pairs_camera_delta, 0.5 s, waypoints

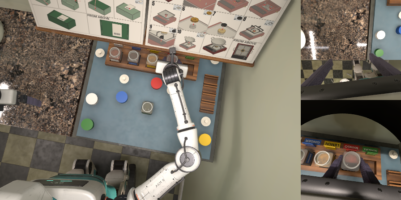R 102 -187 1082, 9 -39 92, 98 18 -2, 56. L -506 11 884, -1 15 99, 100 2 0, 128. Base. Camera 1158, 1 -15 -99

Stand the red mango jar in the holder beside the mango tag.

R: position x=-2 y=+4 z=+13 rotation rx=+0.5 ry=+0.0 rz=+0.0 grip=-10 | L: position x=+0 y=+0 z=+0 | base forward=+0 left=+0 turn_left=+0.0
